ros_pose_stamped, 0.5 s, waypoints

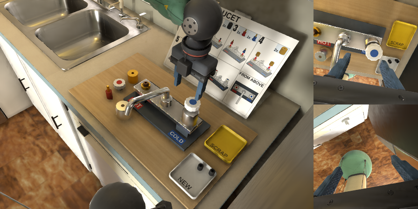R 468 -277 981, 0 0 -100, 0 -100 0, 110. L 780 -61 1117, 0 0 -100, 22 -97 0, 66. Base. Camera 451 -398 1575, 37 54 -75, 85 -53 3
right_pose: {position: {x: 0.4675, y: -0.2769, z: 0.9807}, orientation: {x: -1.000, y: 0.000, z: 0.001, w: 0.000}}
right_gripper: {position: 0.1100}
left_pose: {position: {x: 0.7803, y: -0.0609, z: 1.1174}, orientation: {x: -0.994, y: -0.112, z: 0.002, w: 0.001}}
left_gripper: {position: 0.0662}
base: {forward: 0.0000, left: 0.0000, turn_left: 0.000}

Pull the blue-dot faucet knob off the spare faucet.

right_pose: {position: {x: 0.4674, y: -0.2761, z: 0.9811}, orientation: {x: -1.000, y: 0.000, z: 0.001, w: 0.000}}
left_pose: {position: {x: 0.7924, y: -0.0809, z: 1.0967}, orientation: {x: -0.994, y: -0.112, z: -0.001, w: 0.000}}
